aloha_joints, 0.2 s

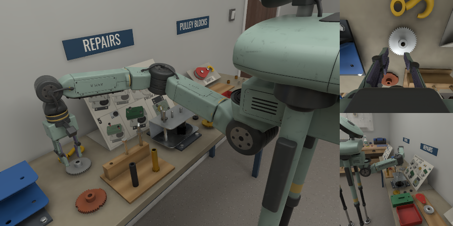R joints 5 104 -86 80 -77 96 -105, 694 343 77, 0 0 -100, 2 -100 0, 39. Torso joints 571. Base. Camera 29 531 536, 62 -63 -47, -73 -68 -5
[0.087, 1.810, -1.503, 1.401, -1.344, 1.678, -1.828, 0.32, 0.571, 0.000, 0.000, 0.000]

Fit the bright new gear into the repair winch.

[0.113, 1.798, -1.510, 1.388, -1.356, 1.673, -1.869, 0.32, 0.571, 0.000, 0.000, 0.000]
